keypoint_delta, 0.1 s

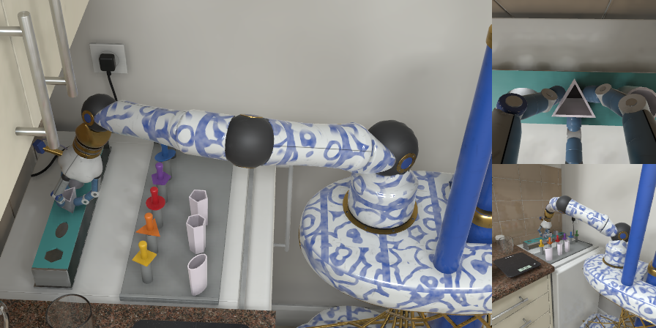R -387 1157 1157, -40 92 0, 49 22 85, 24, tips 0 -20 147, 17 10 146, -18 10 146. Base. Camera 2091, 0 68 74, 100 0 0

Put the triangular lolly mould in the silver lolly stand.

R500500500507504513492498487t500502499i498498499m503498499 B500500500
